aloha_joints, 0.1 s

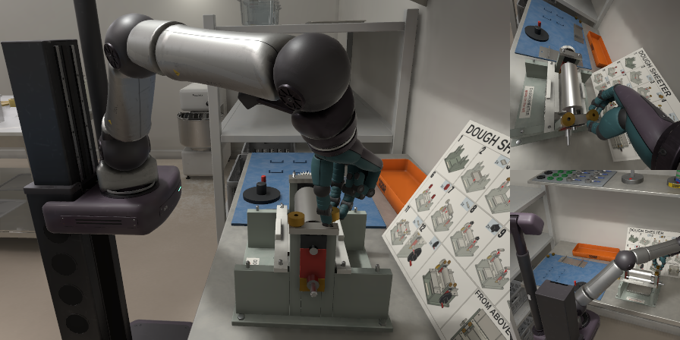R joints 56 49 21 47 20 94 -96, 513 -341 192, -5 2 -100, 55 83 -1, 17, tips 14 31 124, 23 63 125, 6 62 124, -10 43 56, -22 41 51. Torso joints 575. Base. Camera 450 -843 439, -9 94 -34, 100 8 -2
[0.979, 0.848, 0.369, 0.820, 0.350, 1.635, -1.679, 0.17, 0.014, 0.031, 0.124, 0.023, 0.063, 0.125, 0.006, 0.062, 0.124, -0.010, 0.043, 0.056, -0.022, 0.041, 0.051, 0.575, 0.000, 0.000, 0.000]

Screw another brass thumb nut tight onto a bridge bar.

[0.977, 0.852, 0.369, 0.815, 0.349, 1.635, -1.678, 0.02, 0.016, 0.045, 0.120, 0.022, 0.054, 0.122, 0.006, 0.060, 0.123, -0.010, 0.043, 0.056, -0.021, 0.041, 0.051, 0.575, 0.000, 0.000, 0.000]
